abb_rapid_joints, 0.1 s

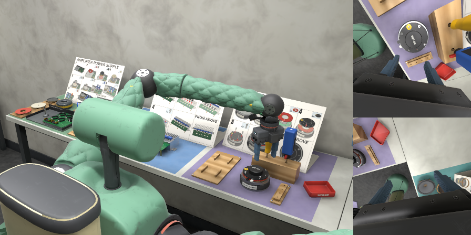R joints 155 65 -132 102 -64 103 -150, 644 -512 336, 0 0 -100, 0 -100 0, 110. L joints 112 13 -99 93 -69 85 -46, 716 -157 156, 0 0 -100, 82 -57 0, 66. Torso joints 453. Camera -435 -539 828, 75 52 -40, 57 -82 0
T_ROB_R: MoveAbsJ [154.5,65.2,-132.2,102.0,-63.7,103.3,-149.7], vmax, fine, tool0;
T_ROB_R: g_MoveTo 110.0;
T_ROB_L: MoveAbsJ [111.9,12.9,-98.7,93.5,-69.4,85.3,-46.5], vmax, fine, tool0;
T_ROB_L: g_MoveTo 65.6;
Set_torso [453.2];

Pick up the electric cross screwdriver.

T_ROB_R: MoveAbsJ [154.5,65.2,-132.2,101.9,-63.7,103.3,-149.7], vmax, fine, tool0;
T_ROB_L: MoveAbsJ [114.6,11.4,-97.9,88.7,-66.2,87.8,-41.2], vmax, fine, tool0;
